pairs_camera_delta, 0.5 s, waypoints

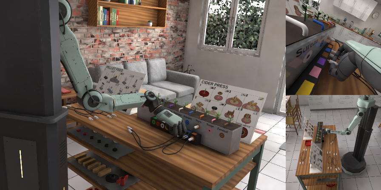R 192 224 1396, 29 92 26, 67 0 -74, 0, tips 23 42 129, 25 67 130, 8 54 76, -13 52 67. Base. Camera 1468, 5 -96 -28

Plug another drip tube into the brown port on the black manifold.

position x=+1 y=+0 z=+1 rotation rx=+0.1 ry=+0.0 rz=+0.0 grip=+1 thumb thumb_x=+2 thumb_y=+16 thumb_z=-8 index index_x=+3 index_y=-16 index_z=-11 middle middle_x=+0 middle_y=+0 middle_z=+0 ring ring_x=+0 ring_y=+0 ring_z=+0 | base forward=+0 left=+0 turn_left=+0.0
